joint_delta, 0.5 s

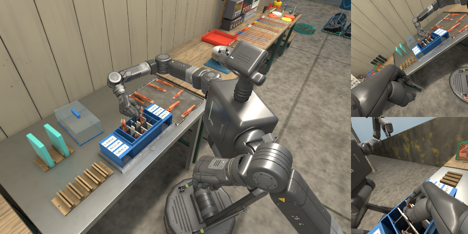R joints 81 60 -82 84 144 -88 -31, 373 -237 1029, -69 29 -66, 36 93 3, 4, tips 16 33 124, 16 60 125, 7 44 64, -10 42 58, -21 41 52. L joints -3 96 55 120 129 -91 -3, 261 301 1237, 0 0 -100, -65 76 0, 9, tips 15 -30 124, 16 -65 126, 6 -43 74, -10 -40 66, -21 -40 59. Torso joints 309. Base. Camera 460 552 1753, -24 -69 -68, -96 26 7

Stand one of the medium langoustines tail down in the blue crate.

R479496499493491510480496t500507498i501493498m500500501r500500500l500500501 L500500500500500500500501t500500500i501500500m500500500r500499500l500500499 B500500500
